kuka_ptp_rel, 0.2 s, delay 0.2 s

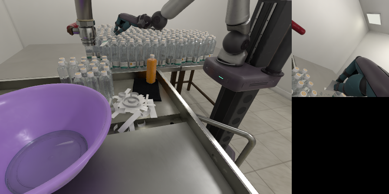R joints -7 25 -27 111 29 -35 -10, 627 -224 378, 57 -41 -71, 57 -43 70, 0, tips 15 39 126, 16 52 126, 6 44 67, -10 41 59, -22 41 54. Torso joints 700. Camera 687 613 530, -23 -79 -57, -97 25 4

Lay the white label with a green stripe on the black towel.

PTP_REL {A1 -2.33, A2 -0.85, A3 0.20, A4 6.07, A5 5.35, A6 -5.42, A7 -0.39}
